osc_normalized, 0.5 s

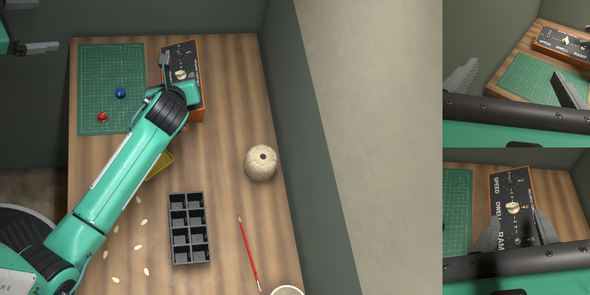R 668 -39 105, 57 57 -59, 81 -47 34, 51. L 468 208 171, 92 -10 -38, -14 -99 -7, 110. Camera 264 -571 1090, 35 31 -89, 80 -59 11

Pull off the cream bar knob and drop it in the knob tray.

[0.007, 0.014, -0.005, 0.000, 0.000, 0.000, 0.07, 0.000, 0.000, 0.000, 0.000, 0.000, 0.000, -1.00]
